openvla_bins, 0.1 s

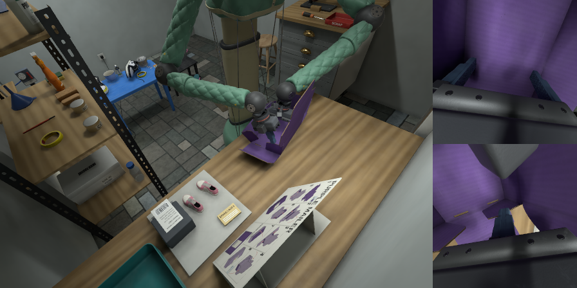R 257 -16 993, 47 74 47, 66 6 -75, 0. L 317 -77 1126, 1 76 64, -80 -38 46, 109. Base. Camera 860, -13 -64 -76

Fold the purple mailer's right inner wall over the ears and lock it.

128 129 128 128 128 128 0 127 121 121 128 128 128 168 128 128 128
